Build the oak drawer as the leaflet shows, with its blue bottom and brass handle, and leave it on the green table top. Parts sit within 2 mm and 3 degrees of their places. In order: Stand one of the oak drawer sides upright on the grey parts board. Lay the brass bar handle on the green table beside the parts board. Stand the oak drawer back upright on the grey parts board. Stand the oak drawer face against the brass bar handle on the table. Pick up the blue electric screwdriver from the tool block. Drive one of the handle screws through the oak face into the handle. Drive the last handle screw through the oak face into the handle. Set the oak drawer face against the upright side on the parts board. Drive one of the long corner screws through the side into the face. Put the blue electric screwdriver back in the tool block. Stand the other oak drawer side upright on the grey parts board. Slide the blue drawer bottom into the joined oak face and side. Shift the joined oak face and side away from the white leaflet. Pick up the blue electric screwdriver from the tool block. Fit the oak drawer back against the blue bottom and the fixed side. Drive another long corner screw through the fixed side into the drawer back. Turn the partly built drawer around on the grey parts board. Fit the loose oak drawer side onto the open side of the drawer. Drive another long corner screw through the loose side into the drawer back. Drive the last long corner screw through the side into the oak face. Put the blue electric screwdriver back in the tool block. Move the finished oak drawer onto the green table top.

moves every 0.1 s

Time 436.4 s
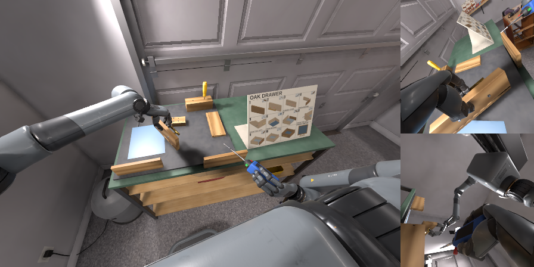C548 R553626313436491576441442444036t517520623i526571625m506575625r486568621e616558282 L451618367496600497422495437011t517466623i525438624m506439625r486440621e391559278

R498501505500500500500m499482494r498500500 B530500502
Rm499482494r498500500 B515500500
Rm499482493r498500500 B503500493
Rm499482493r498500500 B498500479
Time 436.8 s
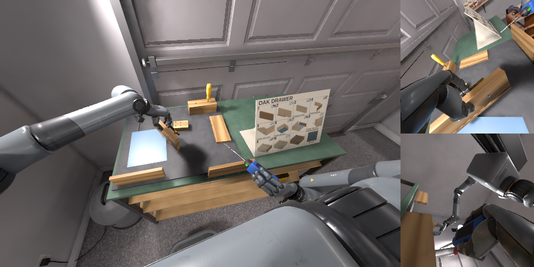C549 R554626310436492576441442444036t517520623i526571625m506575625r486568621e618558276 L452620365497600496422495438011t517466623i525438624m506439625r486440621e393559273

Rm499482494r498500500 B498500461
R502499499m499482494r498500500 L503498500 B499500447
Rm499482494r498500500 L501503507 B501500437
R499501505m499482494r498500500 B501500431
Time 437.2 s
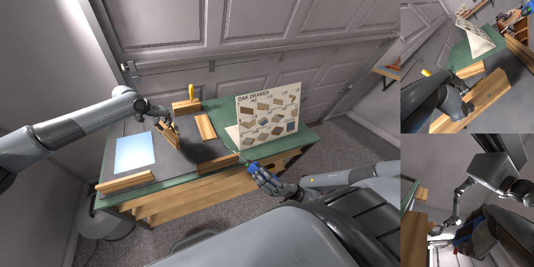C549 R554626312436491576441442444036t517520623i526571625m506575625r486568621e617558280 L451619367497600497422495437011t517466623i525438624m506439625r486440621e392559277

R500499499m499482494r498500500 B500500427
Rm499482493r498500500 L502495495 B499500425
Rm499482493r498500500 B500500426
Rm499482494r498500500 B500500432
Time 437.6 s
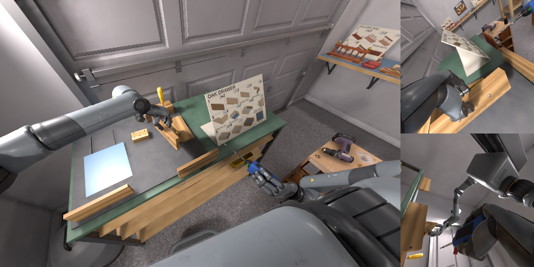C549 R554626312436491576441442444036t517520623i526571625m506575625r486568621e616558281 L452618367496600497422495438011t517466623i525438624m506439625r486440621e392559278

Rm499482494r498500500 B500500441
Rm499482494r498500500 B500500452
Rm499482494r498500500 L498498498 B500500463
Rm499482494r498500500 B500500478
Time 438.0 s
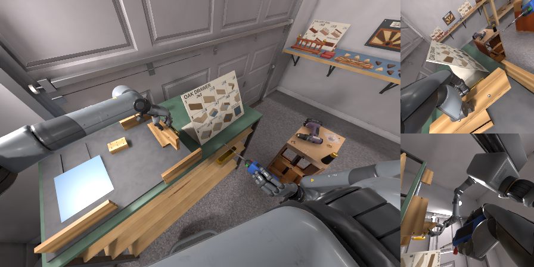C549 R554626312436491576441442444036t517520623i526571625m506575625r486568621e617558280 L452619366496600497422495438011t517466623i525438624m506439625r486440621e392559277

R499499499m499482493r498500500 L499498498
R498499501m499482493r498500500 L497499499
Rm499482494r498500500
Rm499482494r498500500
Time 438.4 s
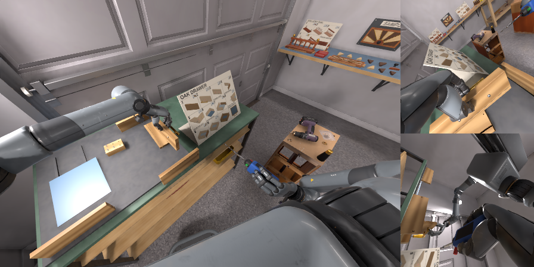C549 R553626312436491576441442444036t517520623i526571625m506575625r486568621e617558280 L451619366496600497422495437011t517466623i525438624m506439625r486440621e392559276

Rm499482494r498500500
Rm499482494r498500500
Rm499482494r498500500
Rm499482493r498500500
